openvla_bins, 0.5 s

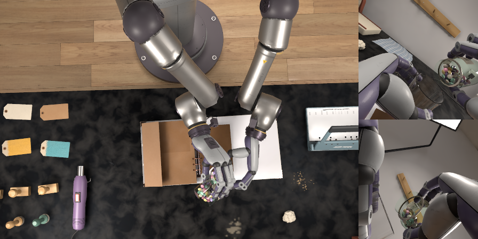R 103 193 878, -5 97 24, 59 22 -78, 57, tips 18 13 137, 26 86 138, 5 88 138, -15 85 134. L 138 172 961, -85 49 21, -47 -87 11, 61, tips 17 -14 137, 26 -92 138, 5 -91 138, -15 -87 134. Camera 1076, -1 -11 -99

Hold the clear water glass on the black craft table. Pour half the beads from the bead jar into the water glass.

133 125 124 92 78 134 102 128 128 128 128 128 128 128 128 128 128 128 128 128 128 128 128 128 128 113 128 128 128 128 128 128 128 128 128 128 128 128
